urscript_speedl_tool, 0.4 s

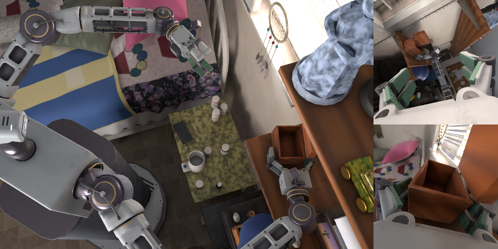R 314 981 278, 3 33 94, 100 0 -3, 106. L 37 832 534, 63 0 -78, -10 -99 -9, 106. Camera 1013, -3 93 36, 100 3 0

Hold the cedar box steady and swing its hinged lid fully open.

speedl(in_tool([-0.017, -0.002, -0.085, 0.00, 0.00, 0.00]), a=5) # right
rq_move(14) # right
speedl(in_tool([0.000, 0.000, 0.000, 0.00, 0.00, 0.00]), a=5) # left
rq_move(14) # left
